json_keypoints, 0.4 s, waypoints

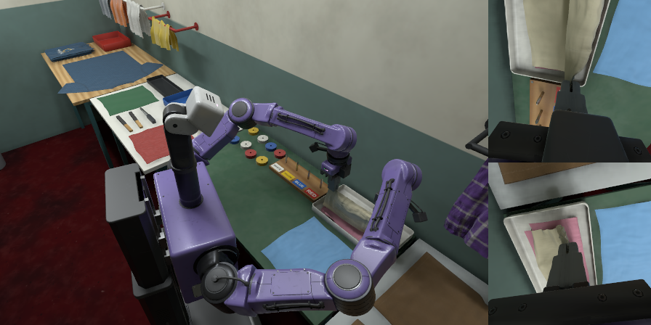R 592 -203 132, 7 2 -100, -96 -27 -7, 2. L 536 -6 140, 7 2 -100, -96 -27 -7, 2. Base. Camera -2 -633 887, 25 73 -63, 94 -35 -3
{"right": {"points": [583.9, -205.3, 251.4, 602.5, -199.5, 132.4, 581.3, -205.5, 130.9]}, "left": {"points": [528.4, -8.7, 259.7, 525.7, -9.5, 139.2, 546.8, -3.5, 140.7]}, "base": [0.0, 0.0, 0.000]}

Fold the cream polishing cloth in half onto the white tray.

{"right": {"points": [584.7, -203.9, 243.8, 601.3, -199.1, 124.6, 581.1, -204.8, 123.4]}, "left": {"points": [530.3, -8.2, 251.7, 526.1, -9.3, 131.3, 546.6, -3.6, 132.5]}, "base": [0.1, 0.0, 0.000]}
